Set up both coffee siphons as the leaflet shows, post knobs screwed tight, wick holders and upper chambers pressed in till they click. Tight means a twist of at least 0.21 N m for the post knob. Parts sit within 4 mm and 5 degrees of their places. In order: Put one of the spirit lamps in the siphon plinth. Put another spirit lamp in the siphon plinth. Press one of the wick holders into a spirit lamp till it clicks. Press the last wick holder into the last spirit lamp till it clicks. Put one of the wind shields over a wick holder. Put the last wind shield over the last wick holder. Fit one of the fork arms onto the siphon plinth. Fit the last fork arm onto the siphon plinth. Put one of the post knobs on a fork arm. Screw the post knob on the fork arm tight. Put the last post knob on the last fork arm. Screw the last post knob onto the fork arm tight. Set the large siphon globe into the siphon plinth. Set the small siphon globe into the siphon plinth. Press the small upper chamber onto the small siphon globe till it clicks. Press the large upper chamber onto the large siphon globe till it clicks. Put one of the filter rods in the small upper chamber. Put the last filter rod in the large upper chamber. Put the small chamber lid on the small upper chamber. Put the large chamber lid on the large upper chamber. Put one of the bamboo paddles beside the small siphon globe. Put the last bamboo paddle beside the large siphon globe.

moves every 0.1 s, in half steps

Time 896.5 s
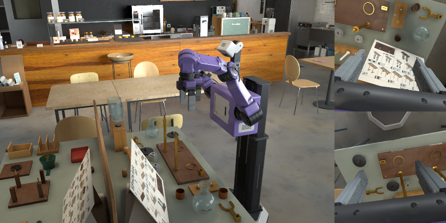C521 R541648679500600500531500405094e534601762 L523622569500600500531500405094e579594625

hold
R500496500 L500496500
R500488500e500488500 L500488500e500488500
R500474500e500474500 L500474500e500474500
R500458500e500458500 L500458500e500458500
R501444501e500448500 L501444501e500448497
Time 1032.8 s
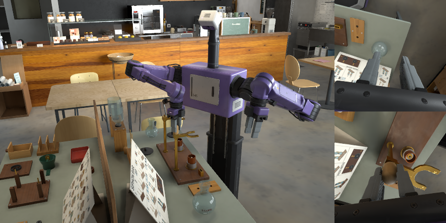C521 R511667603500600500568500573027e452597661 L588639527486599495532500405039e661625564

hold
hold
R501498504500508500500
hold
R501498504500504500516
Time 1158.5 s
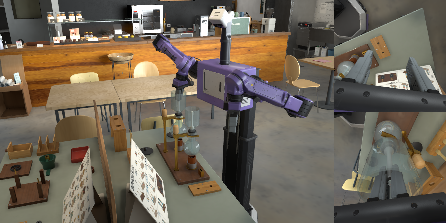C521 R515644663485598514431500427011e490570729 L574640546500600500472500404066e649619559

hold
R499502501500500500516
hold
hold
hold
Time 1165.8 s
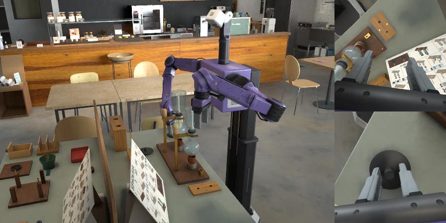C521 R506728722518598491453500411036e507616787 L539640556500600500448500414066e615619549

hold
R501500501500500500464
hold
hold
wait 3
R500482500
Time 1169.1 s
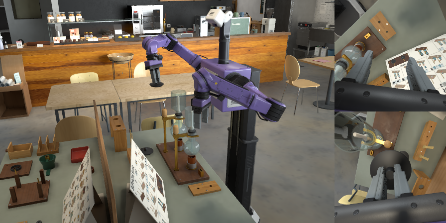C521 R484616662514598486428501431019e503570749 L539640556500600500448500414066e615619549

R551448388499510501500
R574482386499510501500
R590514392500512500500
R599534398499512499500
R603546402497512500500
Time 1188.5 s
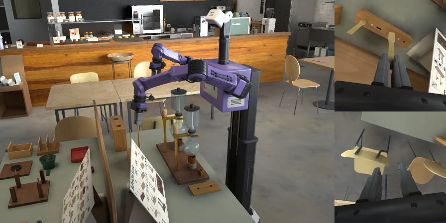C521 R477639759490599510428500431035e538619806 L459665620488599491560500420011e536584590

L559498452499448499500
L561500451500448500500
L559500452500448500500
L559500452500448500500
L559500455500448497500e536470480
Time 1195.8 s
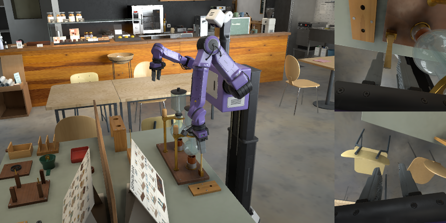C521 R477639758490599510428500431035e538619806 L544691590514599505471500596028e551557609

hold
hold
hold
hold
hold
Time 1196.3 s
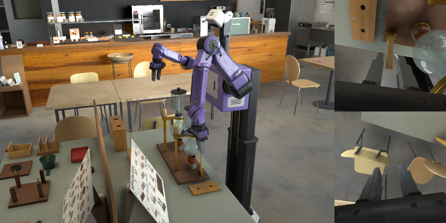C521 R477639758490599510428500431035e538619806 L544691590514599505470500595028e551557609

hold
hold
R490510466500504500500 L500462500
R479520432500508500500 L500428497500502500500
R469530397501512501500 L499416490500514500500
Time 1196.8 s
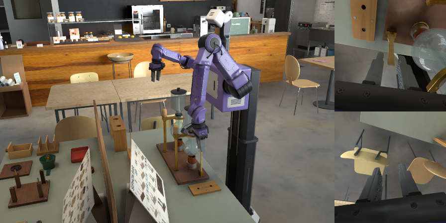C521 R476640755490599511427500432035e536616805 L544687590514599505471500596028e554555612

R463538377501516501500 L499428482500526500500
R461542366500516500500 L498452474501538499500
R458544358497518500500 L494472470501546499500
R458544355497516500500 L494484467501550499500
R457544353496516501497e396450397 L492490469500550500500
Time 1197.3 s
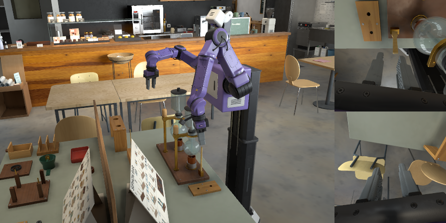C521 R468648730492599514420502440035e518595793 L543677585515599502494499600028e562550617

R458546355496516501500 L492492469500552500500
R460546356496516501500 L492494469500552500500
R460546356497516503500 L494494467500552500500
R458544355497516503497 L494494467500552500500
R458544355499516501500 L492494466499552501500
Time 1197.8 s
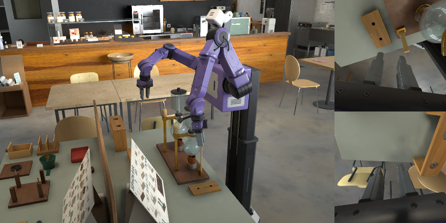C521 R460656703493599514414501449029e500590770 L542676579514599497529499596028e563549613

R458544355499516501500 L494494467499552501500
R458544358499516501500 L494494467500552500500
R458544358497516503497 L492494469499552499500
R458544358497516503500 L492494469499552499500
R460544356497516503500 L492492469500550500500
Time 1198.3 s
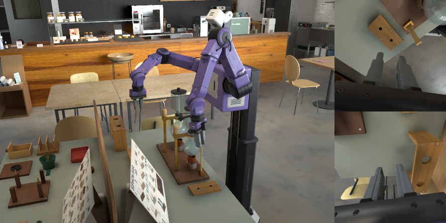C521 R452665675495599515409501460026e490594741 L541675573512599491560499580028e565549609

R458544358499516501500 L492492469500550500500
R460544359499514501496 L492492469500552500500
R464538372499514501500 L494492470500552500500
R470532393497512503500 L494490470500552500500
R480522430 L494488470500552500500e529496467
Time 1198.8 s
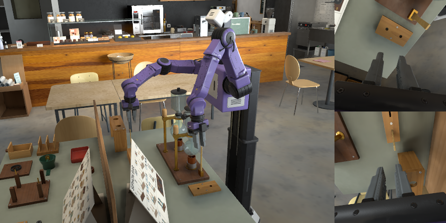C521 R444673649497599515405502469022e493606710 L539673567508599488584499554028e568548604

R490512463 L494488470500552500500e532496467
L494486473499552501500e535498467
L492484474499550501500
L494484476500550500500
L492482474500552500500
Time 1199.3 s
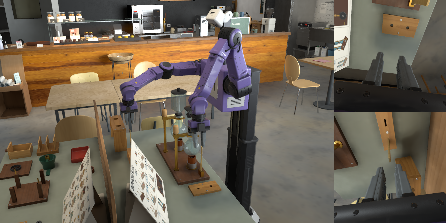C521 R443674645496599514404500471022e496609703 L538670561503599486598500522028e575548598

L495482474500552500500
L495480477500552500500
L496478479500552500500e539498480
L495476480500552500500e523494501
L495474483500552500500e504490521
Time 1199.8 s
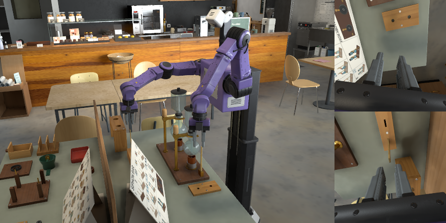C521 R443674645495599514404500471022e496609703 L537666557498599486599500486028e583547593

R500500500 L496472484499552499500e492488538
L496472487497552500500e486488544
L497470489499552501500e486490546
L497470491500552500500e488490545
L499470493500552500500e486492544
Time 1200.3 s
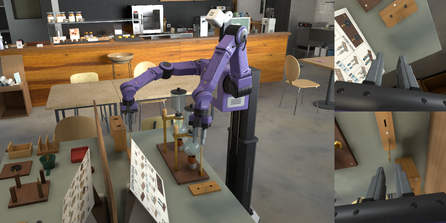C521 R443674645496599514404500471022e496609703 L536661554493599487588500453028e581545601

L499470496500552500500e488494542
L500470497500552500500e486494541
L499468499500552500500e488496539
L500470500500550500500e489496535
L500478500500536500500e492498527
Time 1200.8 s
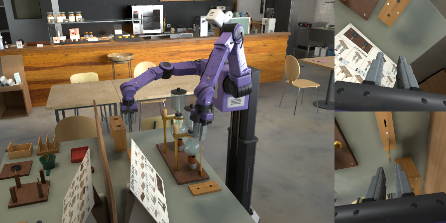C521 R443674645495599514404500471022e496609703 L536655553489599490567500426028e579544609

L500488500500522500500e495500515
hold
L500498500
hold
hold
L501490501500514500500e498498510
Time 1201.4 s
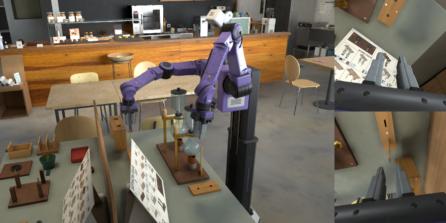C521 R443674645495599514404500471022e496609703 L536653553488599491559500420028e578544611

L503482503500530500500e494498520
L504474504500544500500e494498528
L503470506500550500500e492500530
L503470509500552500500e492500530
L503468509500552500500e494500528
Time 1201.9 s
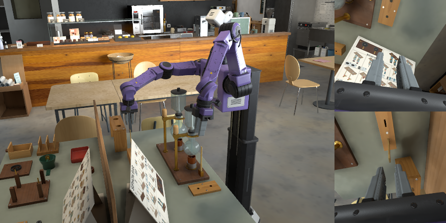C521 R443674645496599514404500471022e496609703 L536649554486599494537500407028e577544615

L503468509500552500500e494502525
L504468507500552500500e494502522
L504470507500552500500e492502521
L503470509500552500500e494502520
L503470509500552500500e494502517
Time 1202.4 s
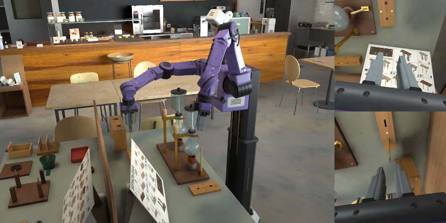C521 R443674645495599514404500471022e496609703 L537643556485599499502500400028e576544620

L504470507500550500500e495502515
L503478506500536500500e497502508
Le498502504
hold
hold
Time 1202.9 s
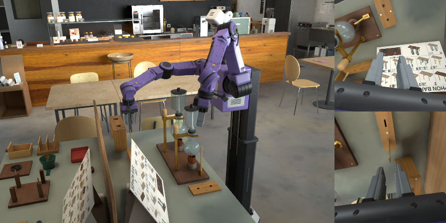C521 R443674645495599514404500471022e496609703 L537639557485599503479500402028e576544622

hold
R500524500500506500500
R500548500501510499500
R500570500
R500574500
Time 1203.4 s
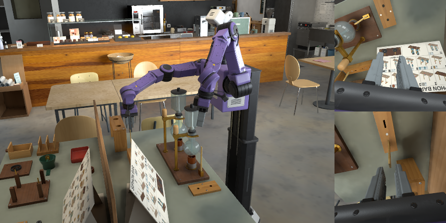C521 R443681645497599515403501474022e497613701 L538639557485599503479500402028e576544622

R501568499
R500556500
R500536500499500501500
hold
hold
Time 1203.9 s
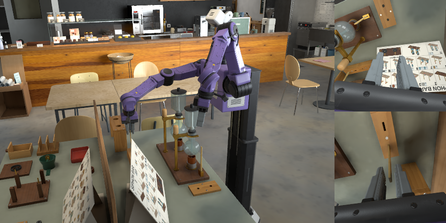C521 R443690645497599515403500475022e498619699 L537639557485599503479500402028e576544623

hold
hold
R500500500500500500478
hold
hold
hold
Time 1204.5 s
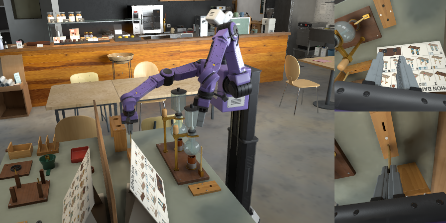C521 R443690645497599515403500475003e498619699 L538639557485599503479500402028e576544622

hold
hold
R500482500
R500464500
R501442501
R504430502500502500500
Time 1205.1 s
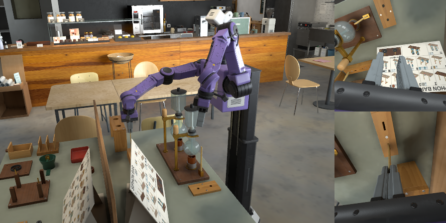C521 R443686644497599515403500475003e497616700 L537639557485599503479500402028e576544622

R514434512500514500500
R525446520500528500500
R533468529500540500500
R539484532500546500500
R540496534501550499500
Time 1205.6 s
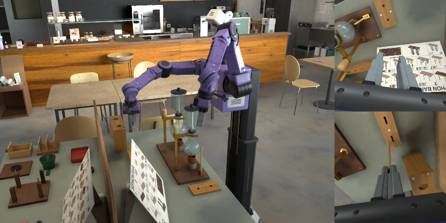C521 R447677648498599515400500492003e493608709 L538639557485599503479500402028e576544622

R540500534501552499500
R539502532501552499500
R539502532500552500500
R540504531500552500500
R540504531499552499500
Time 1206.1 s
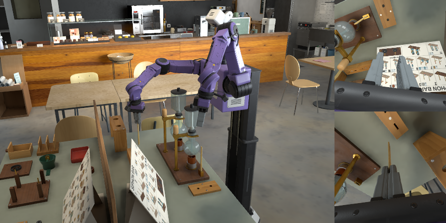C521 R455677654504599515404500527003e490606720 L537639557485599503479500402028e576544622

R540504531499552499500
R539502532500552500500
R539502532501552499500
R540502531501552499500
R540504531501552499500
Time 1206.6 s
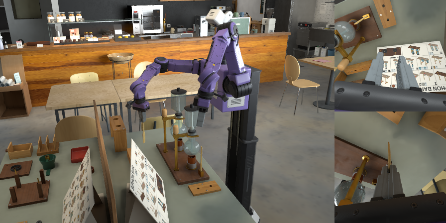C521 R463677660509599512419500559003e488606730 L537639557485599503479500402028e576544622

R540504531500552500500e496514554
R540502531500552500500
R540502531500552500500
R537504531500552500500
R537504531501552499500
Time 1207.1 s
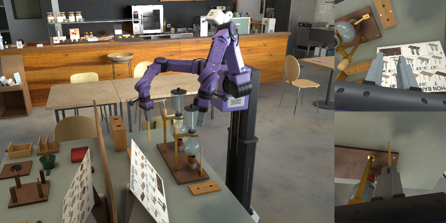C521 R470678666512599508444500583003e488608741 L537639557485599503479500402028e576544622

R537504531501552499500
R539502529500552497500
R539502529500552500500
R539504529500552500500
R539502529500552500500
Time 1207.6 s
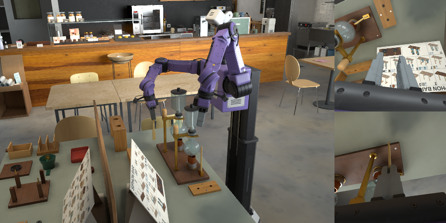C521 R478679672514599503477500597003e489611751 L537639557485599503479500402028e576544622

R539502529500552500500
R539504529500552500500
R540504528501552499500
R539502526501552499500
R540502525501550499500
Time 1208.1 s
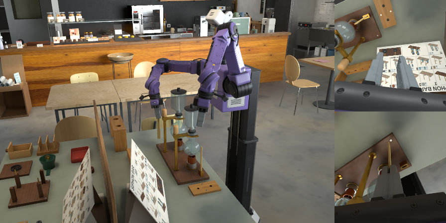C521 R485679678514599498512500599003e491613760 L537639557485599503479500402028e576544622

R542502524500550500500
R543502522500552500500
R542502521500552500500
R543502519500552500500e519524537
R545504518499552499500e520522539
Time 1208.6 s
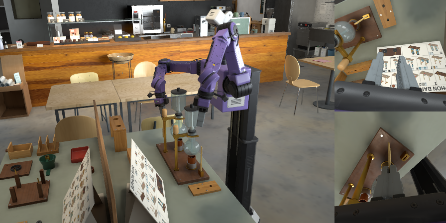C521 R493680682513599493546500589003e495616769 L537639557485599503479500402028e576544622

R543502517500552500500
R545502515500552500500
R545500512501550499500
R548500510501550499500
R546500508501552499500
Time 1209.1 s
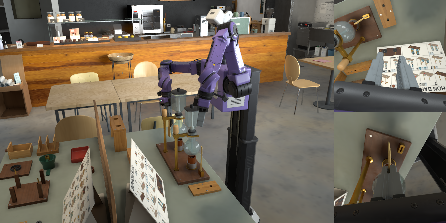C521 R502680685510599489573500568003e498619774 L537639557485599503479500402028e575544622

R548502507500552500500
R548500504500552500500
R548500501500552500500
R545500498499548499500
R534500498499536499500
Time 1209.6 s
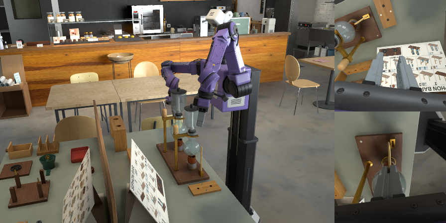C521 R511680685505599486592500538003e499621776 L538639557485599503479500402028e575544622

hold
hold
hold
hold
hold
R500512500501502501500
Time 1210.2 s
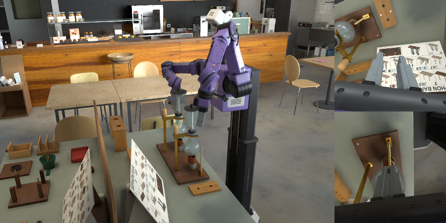C521 R514680685505599485595500530003e500622776 L537639557485599503479500402028e575544622

R501522501
R501530501
R501528501
hold
R500510500
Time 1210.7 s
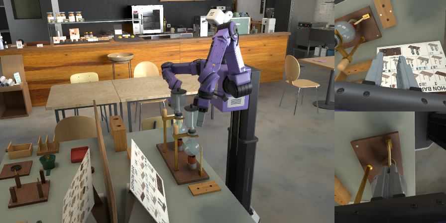C521 R514685685504599486596500529003e500624776 L537639557485599503479500402028e575544622

hold
hold
hold
R500512500
R500524500
R500534500
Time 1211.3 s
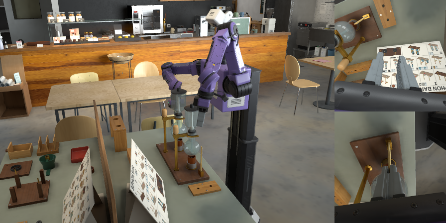C521 R514687685504599486596500529003e500624776 L537639557485599503479500402028e575544622

R500534500
R501526501
hold
hold
hold
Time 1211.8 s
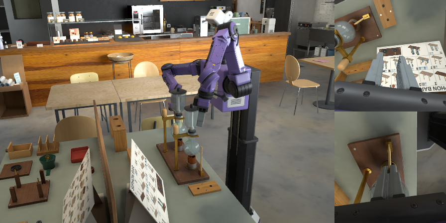C521 R514691686504599486596500529003e500626776 L538639557485599503479500402028e575544622

R500502500500500500510
R500502500500500500505
R500502500500500500514
hold
hold
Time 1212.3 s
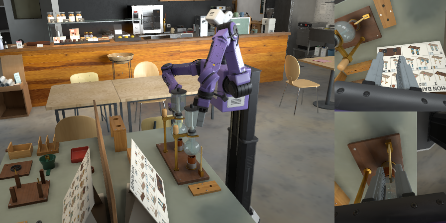C521 R514691686504599486596500529022e500626776 L537639557485599503479500402028e575544622

hold
hold
hold
R500464500 L500500500500500500516
R497428500500500500506 L500500500500500500533
R487392498
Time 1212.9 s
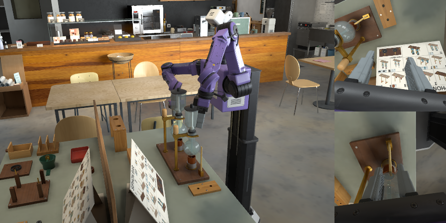C521 R514685686504599486596500529028e500625776 L537639557485599503479500402061e575544622

R475378499500496500514e497450503 L500500500500500500516
R452376499500492500500e498452504
R429380498500490500514 L500500500500500500517
R414384496500488500500
R405386496500488500513
